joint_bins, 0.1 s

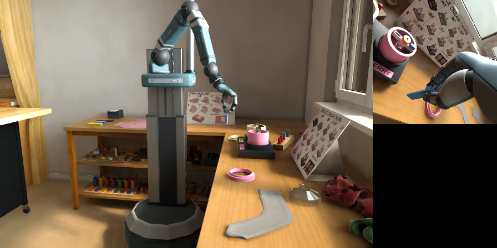R joints -56 39 122 -20 -22, 342 420 1006, 22 -8 -97, 28 96 -2, 7, tips 15 35 124, 20 56 126, 4 58 125. Torso joints 815. Base. Camera 1861 415 1224, -97 -14 -19, -14 99 -1

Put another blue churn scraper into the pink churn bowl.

126 129 126 130 128 0 128 128 128 128 128 128 128 128 128 128 128 128 128
